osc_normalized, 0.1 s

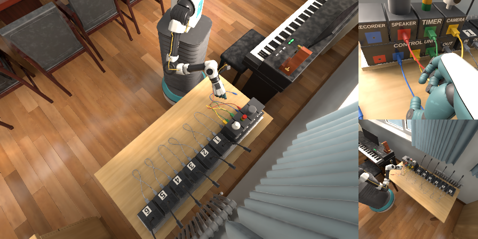R 475 -372 116, 41 27 -87, 57 -82 1, 13, tips 17 27 106, 17 67 108, 6 43 74, -10 40 66, -21 39 59. Base. Camera 454 -1048 1199, -16 31 -94, 89 45 0

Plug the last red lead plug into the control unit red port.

[-0.048, 0.030, -0.022, -0.011, 0.004, 0.183, 0.73, 0.000, 0.000, 0.000, 0.000, 0.000, 0.000, 0.000, 0.000, 0.000, 0.000, 0.000, 0.000, 0.000, 0.000, 0.000, 0.000, 0.000, 0.000]
